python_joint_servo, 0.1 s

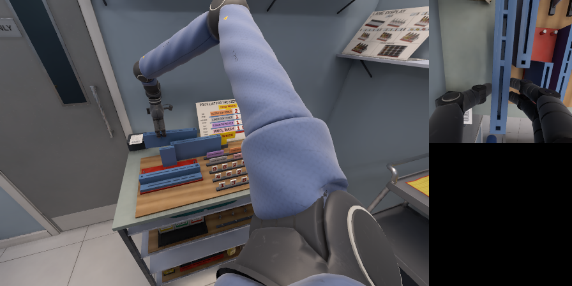R joints -50 143 24 82 -55 35 -18, 869 -531 1037, 1 0 -100, -83 56 -1, 28, tips 0 -26 176, 15 25 178, -15 24 177. Torso joints 680. Base. Head -51 33. Camera 113 -77 1515, 52 -65 -56, -78 -62 0
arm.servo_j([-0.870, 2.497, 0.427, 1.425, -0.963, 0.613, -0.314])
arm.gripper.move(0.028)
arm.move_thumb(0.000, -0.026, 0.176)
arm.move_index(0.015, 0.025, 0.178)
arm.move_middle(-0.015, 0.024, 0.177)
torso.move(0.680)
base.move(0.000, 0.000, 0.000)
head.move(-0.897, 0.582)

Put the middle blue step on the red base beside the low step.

arm.servo_j([-0.833, 2.497, 0.471, 1.402, -1.070, 0.643, -0.371])
arm.gripper.move(0.013)
arm.move_thumb(0.000, 0.000, 0.165)
arm.move_index(0.015, 0.004, 0.170)
arm.move_middle(-0.015, 0.004, 0.170)
torso.move(0.682)
